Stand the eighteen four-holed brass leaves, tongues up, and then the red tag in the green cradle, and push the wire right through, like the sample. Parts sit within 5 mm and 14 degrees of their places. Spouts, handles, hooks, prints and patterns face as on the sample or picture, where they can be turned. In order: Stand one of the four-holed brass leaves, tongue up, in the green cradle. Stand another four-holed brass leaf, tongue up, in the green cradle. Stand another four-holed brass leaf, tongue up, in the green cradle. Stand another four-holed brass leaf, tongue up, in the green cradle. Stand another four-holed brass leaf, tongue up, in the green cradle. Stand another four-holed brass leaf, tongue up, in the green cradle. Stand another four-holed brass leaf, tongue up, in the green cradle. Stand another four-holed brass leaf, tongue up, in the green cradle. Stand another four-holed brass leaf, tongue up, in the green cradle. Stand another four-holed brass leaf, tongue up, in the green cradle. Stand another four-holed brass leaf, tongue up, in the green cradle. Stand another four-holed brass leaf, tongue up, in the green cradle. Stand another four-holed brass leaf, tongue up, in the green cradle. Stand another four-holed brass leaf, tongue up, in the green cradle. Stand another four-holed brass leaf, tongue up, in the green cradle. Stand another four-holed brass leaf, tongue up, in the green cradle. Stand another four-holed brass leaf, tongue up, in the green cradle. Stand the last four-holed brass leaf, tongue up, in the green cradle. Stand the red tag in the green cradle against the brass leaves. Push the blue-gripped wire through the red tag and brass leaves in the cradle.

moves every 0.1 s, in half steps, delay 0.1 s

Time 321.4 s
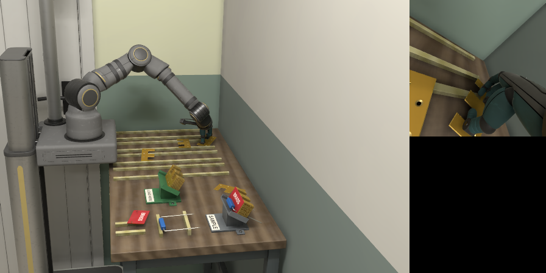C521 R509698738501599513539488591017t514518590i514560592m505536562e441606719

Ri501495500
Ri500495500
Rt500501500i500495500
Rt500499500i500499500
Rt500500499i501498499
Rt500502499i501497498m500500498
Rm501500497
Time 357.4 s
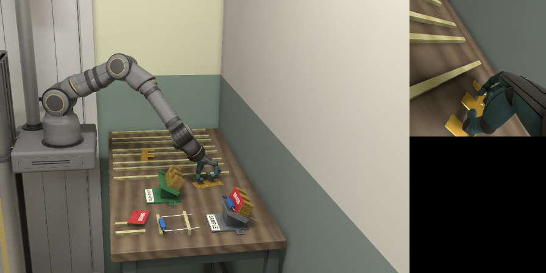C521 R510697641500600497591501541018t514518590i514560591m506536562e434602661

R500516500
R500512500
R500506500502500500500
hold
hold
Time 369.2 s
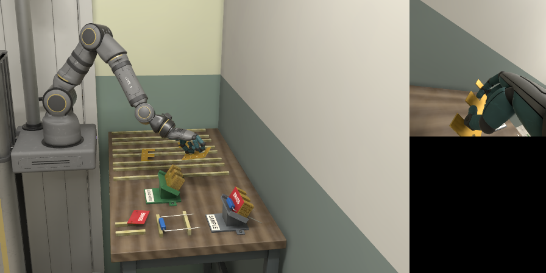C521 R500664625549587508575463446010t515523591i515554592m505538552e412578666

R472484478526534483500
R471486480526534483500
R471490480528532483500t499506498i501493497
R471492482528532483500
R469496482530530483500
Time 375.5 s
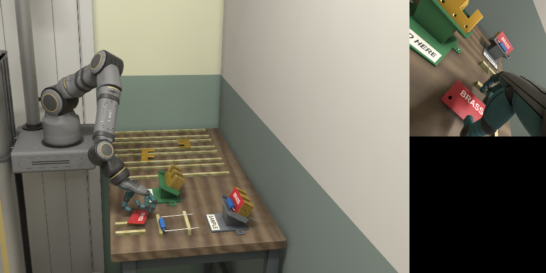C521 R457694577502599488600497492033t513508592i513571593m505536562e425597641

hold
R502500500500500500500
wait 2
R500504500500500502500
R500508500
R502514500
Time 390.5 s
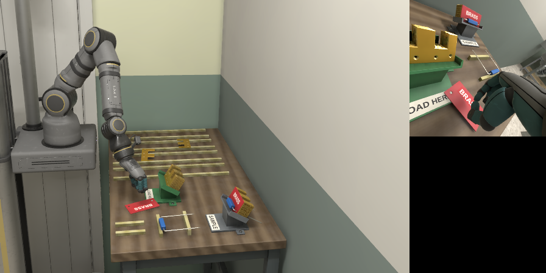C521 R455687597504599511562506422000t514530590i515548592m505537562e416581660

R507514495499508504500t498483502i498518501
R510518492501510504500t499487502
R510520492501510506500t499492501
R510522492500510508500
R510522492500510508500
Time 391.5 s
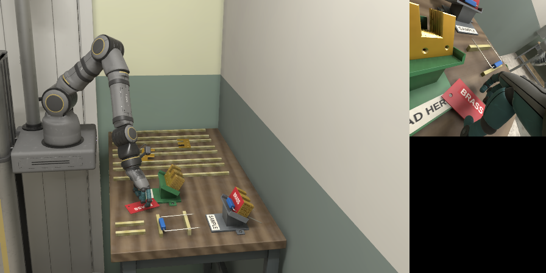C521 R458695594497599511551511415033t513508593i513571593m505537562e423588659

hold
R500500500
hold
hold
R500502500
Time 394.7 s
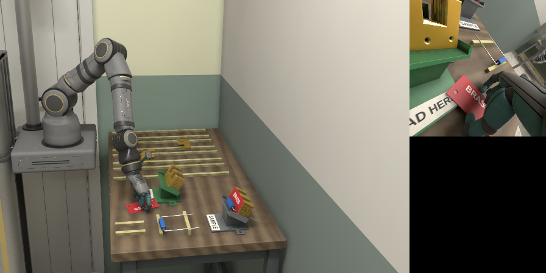C521 R458699595497599512550511414028t513511591i513568591m505537556e425590658

R502494500
R500490500
R498488500
R496486499
R496488499
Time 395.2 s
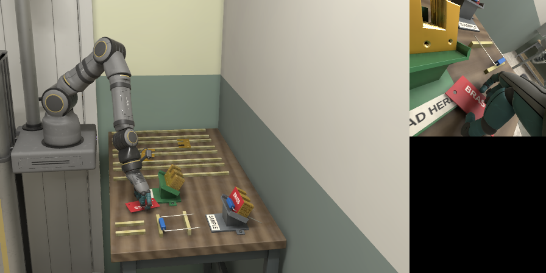C521 R458697595497599512550511414028t513512591i513569592m505537556e424589658

R496488499
R496492499
hold
hold
hold
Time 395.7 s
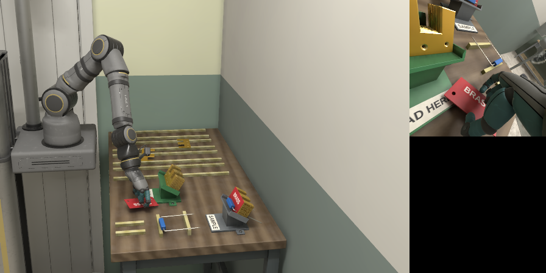C521 R457695595497599512550511414028t513512591i513569592m505537556e422587658

R500500500500498500500
R500500500500494500500
R498500502500488498500
R497500504501482496500
R495498503501472494500
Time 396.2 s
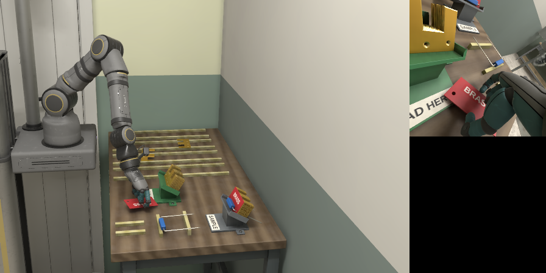C521 R457696595497599512554511417028t513512591i513569592m505537556e422587657

R495498503501464494500
R493498503502458492500
R493498505502456492500
R491498504502456492500
R493498505503456493500
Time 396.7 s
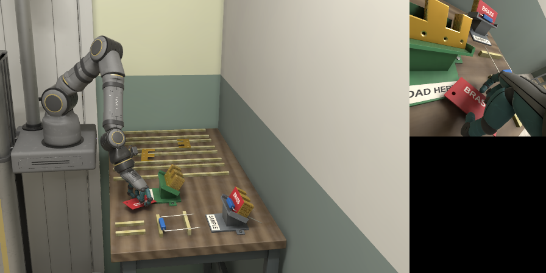C521 R455695596499599512576509436028t513512591i513569592m505537556e422588655

R493498505503454493500
R493498505503454493500
R493500505502452492500
R493500503502452492500
R493500503502452490500
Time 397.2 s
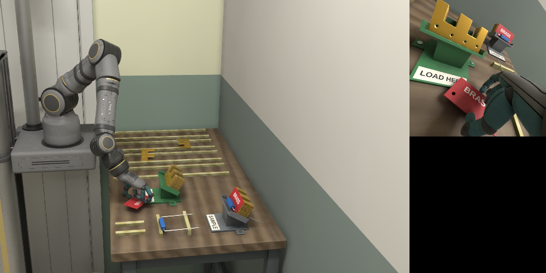C521 R454695597500599514594504467028t513512591i513569592m505537556e422589649

R493498505504452491500
R493498505504452491500
R493498505503452493500
R495498503502458492500
R495500503501464494500
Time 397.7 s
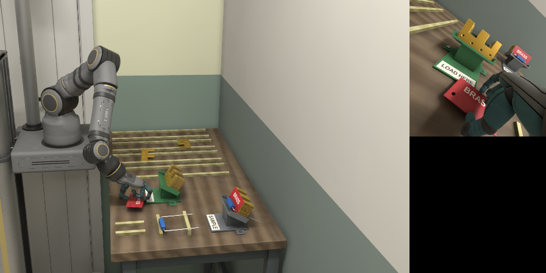C521 R452695598501599516600498503028t513512591i513569592m505537556e422594642

R497500504501474496500
R498500502500484498500
R500498502500492498500
R500498500
hold
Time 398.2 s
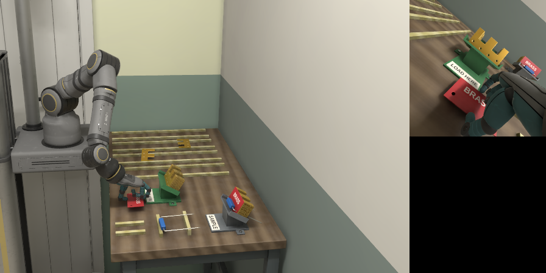C521 R451695598502599517598495519028t513512591i513569592m505537556e423596638

hold
R500494502500500498500t500502500
R501488504501500496500
R503478507502500490500
R504468509505500487500
R510458514506500481500
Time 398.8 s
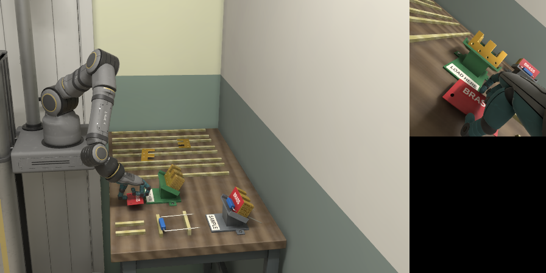C521 R451693599504598517598492519029t513511591i513568592m505537556e422595639

R514450521506498477500i500497498
R522446525505498473500m500500501
R525446527507500473500i500497499
R532450526507500473500
R537456528507500473500
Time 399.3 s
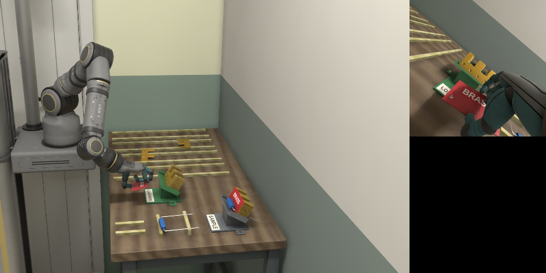C521 R455683603521595521595474519029t513511591i513568591m505537557e417590640

R543464529507498473500
R547470529507500473500
R549478530507500473500
R550484528507500473500
R546494523507500475500
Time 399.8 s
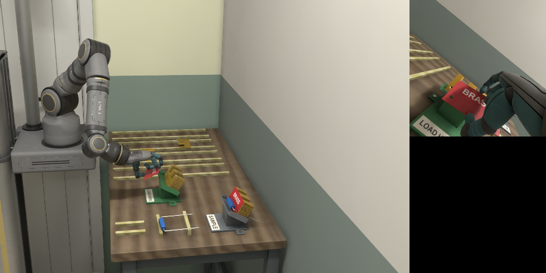C521 R465675609540588526587455517029t513511591i513568591m505537557e415588641

R539500518506500479500
R528504512503500486500
R519504508502500490500
R511502504
hold
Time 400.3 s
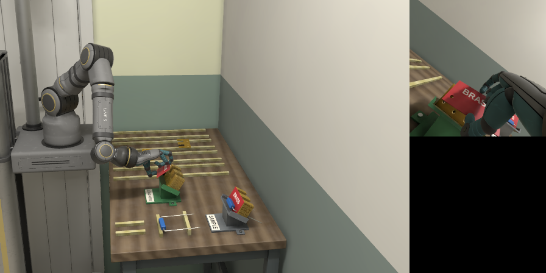C521 R474674613552580530580442516029t513511591i513568591m505537557e418591639

hold
hold
R502502500506496501500
R502508502509492504500
R506516503513490505500
R507520505515490505500
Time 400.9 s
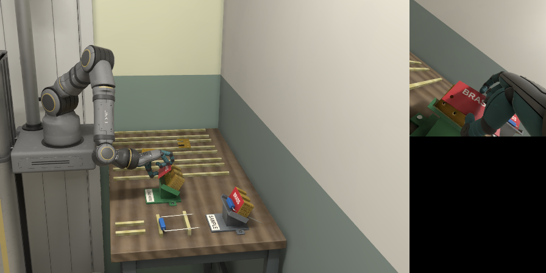C521 R474675614552579533579441515029t513511591i513568591m505537557e419592638

R507520505514490503500
R507518505510492502500
R505512505506496501500
R506508503
R504502503
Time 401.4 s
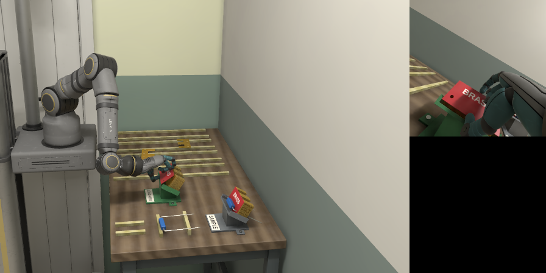C521 R476679615548576543580442515029t513511591i513568591m505537557e421598635

R504500503t500502500i500498500
R504496503t500501500i500499500
Rt500499500i500501500
R504498501t500498500i500502500
Rt500497501i500503502
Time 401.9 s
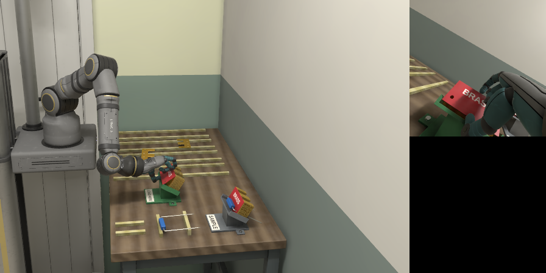C521 R476679615548576544580442515029t513510591i513568591m505537557e421598635

Rt500497501m500500503
hold
hold
R498490498m500500501
R493480495t500498501
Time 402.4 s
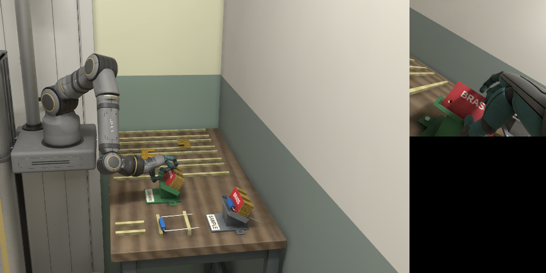C521 R477679615548576543580442515033t513508592i513571593m505537560e421598635

R490466490m500500501
R486458487t500501500
R486458487m500500502
R487466491
hold
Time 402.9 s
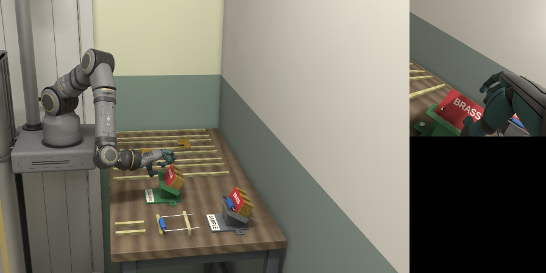C521 R474672613548576543580442515033t513508593i513571593m505537561e419594636

R498490498
R500498500
hold
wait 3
Rt500498502i500503503m500500503
Rt501494508i501508509m499502518
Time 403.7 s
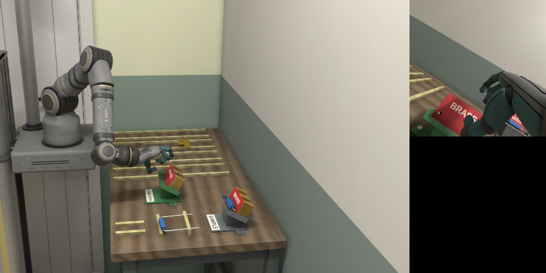C521 R473670613548576543580442515033t513508593i513571593m505537562e417592636

Rt502487511i503514511m498519536
Rt502484508i504512507m498546537
Rt501488503i504505503m499545524
Rt498494500i502503500m500534507
Rm500516500
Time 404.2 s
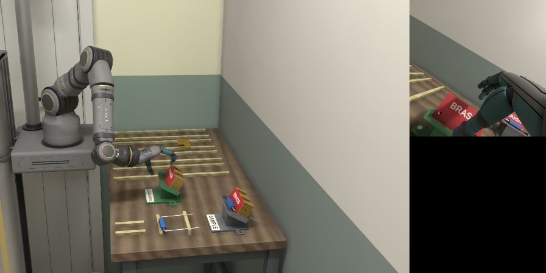C521 R473670613548576543580442515076t515491604i517587605m503573605e417592636

hold
hold
R503500496500500502500t500507501i500497501m500498500
R504502489497500506500t500512501i500492501m500491500
R510506467492502511500t500515501i500488501m500488500
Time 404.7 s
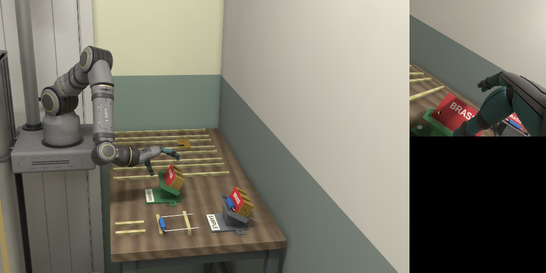C521 R473670612547577543580442515080t513494604i517587605m503588605e418592636

R517512444484504519500t500512500i501489500m500489500
R521522410476508528500t500512500i501490500m500488500
R522532384469508537500t500513500i500490500m500488500
R518540363463508542500t500513500i500490500m500488500
R513546356461506545500t500505500i500490500m500488500
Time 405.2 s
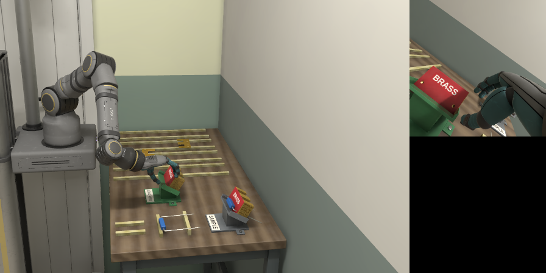C521 R476675595533590529590461519042t513514605i518569606m503568606e420596634

R507548359461504543500t500503500i500494500m500495500
R503548368464502540500t500503500i500493500m500495500
R500540394472502531500t500501499i500497499m500499499
R498532424479500523500t500504499i500496499m500497499
R498520455488500512500t500501500m500499500
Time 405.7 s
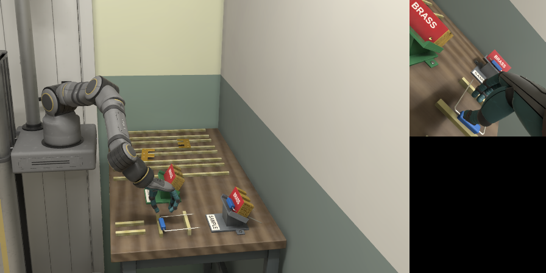C521 R477685566504600505597495523026t513520604i518558605m503559605e423614625

R498512477493500507500t500503500i500497500m500499500
hold
R500500498t500500501i500501500
Rt500499500
hold
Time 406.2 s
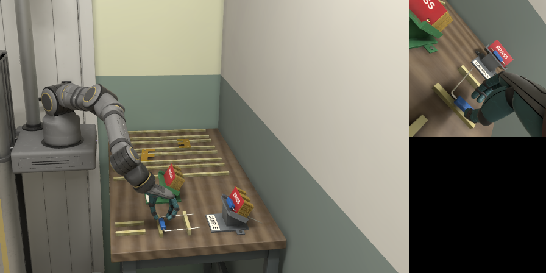C521 R476687561500600500597500524023t513522605i518556605m503558605e422620622

hold
R500502502
R500506502
R500512502498500500500
R500518502
R500520502
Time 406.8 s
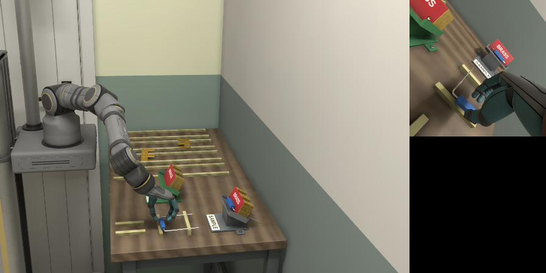C521 R476688561500600500597500523024t513521604i518557605m503558605e422621622

R498520502
R500516500
R500512500
hold
hold
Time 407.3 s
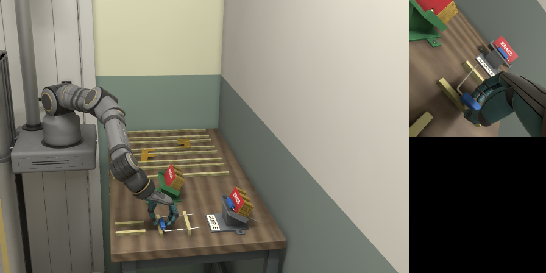C521 R476692561500600499597500524024t513521604i518557605m503558605e423622622

hold
Rt500504500i500496500m500496500
hold
Rt500504500i500496500m500496500
Rt500503500i500496500m500496500
Rt500503500i500496500m500496500
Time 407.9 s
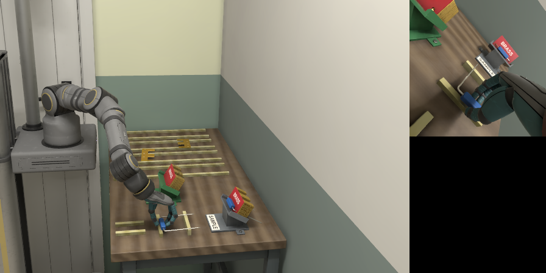C521 R476693561500600499597500524016t513525604i518553605m503554605e423622621

Rt500503500i500496500m500496500
Rt500501500i500496500m500495500
Ri500499500m501500500
Rt500505498i500498499m500500499
Rt500506498
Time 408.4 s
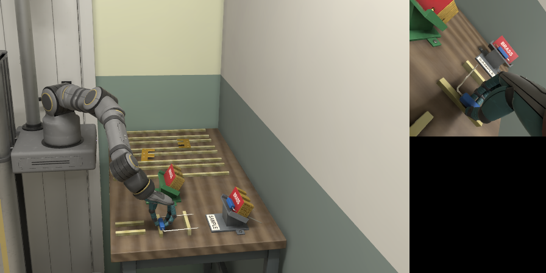C521 R476692561500600499597500524012t513526605i518550605m504550605e423622621

R500498502t500506498i500497499m500498499
R500494502t500505499
R500488500
R502482500
R502476500
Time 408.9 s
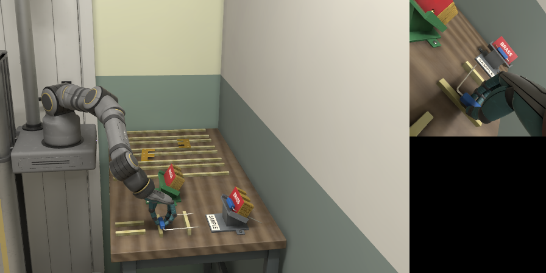C521 R476691561500600499597500524011t513527604i518550605m504551605e423622622

R502472502
R500474502
R500480500
R500486500
hold
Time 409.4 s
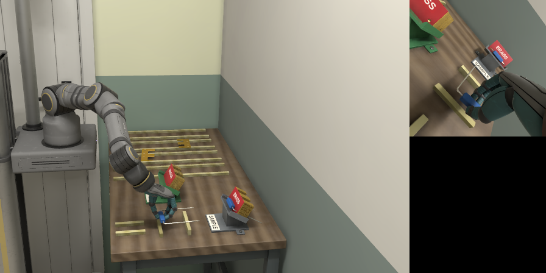C521 R476686561500600499597500524011t513527604i518550605m504551605e423619622

hold
hold
R500498502
R499494506
R493484515499500504500
R486474528498500508500
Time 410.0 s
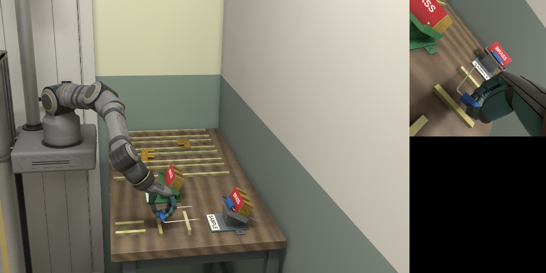C521 R476685562500600499597500524011t513527604i518550605m504551605e423618623

R479456545497502514500
R472442562497502518500
R463428574498504522500
R460422582497504524500
R457420585497504526500t501505499i499496499
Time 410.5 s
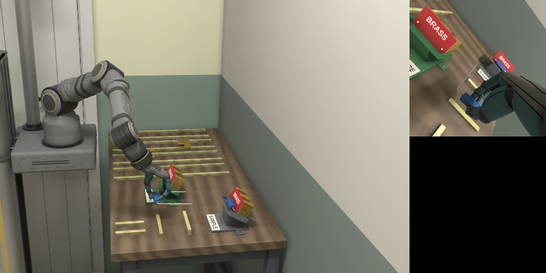C521 R469674573488599497597512522011t513527604i518550605m504551605e426604635

R454422589497504528500
R451440596496504530500
R448466602494504531500
R450498602494504531500
R451522598494504531500
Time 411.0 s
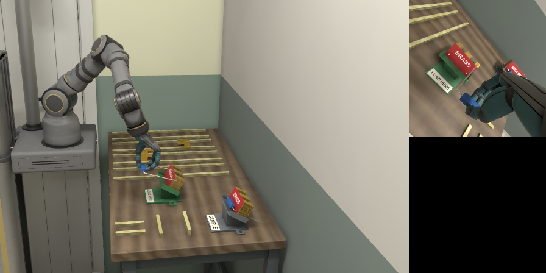C521 R458662594468595494593532518010t513527604i517550605m504550605e423588656

R457532583497504528500
R467530565496502522500
R480520541497502514500
R490512522498500508500
R496506509
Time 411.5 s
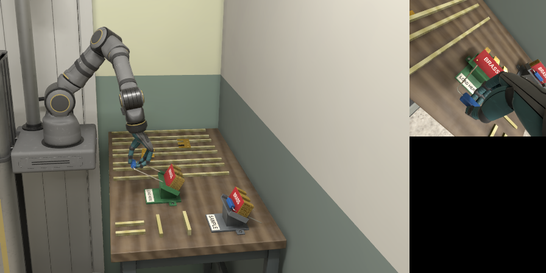C521 R450667609453588492587548514010t513527604i517550605m504550605e419583671

hold
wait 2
R504500501
R510502502502500500500
R516506503504500501500
R522508502504498501500
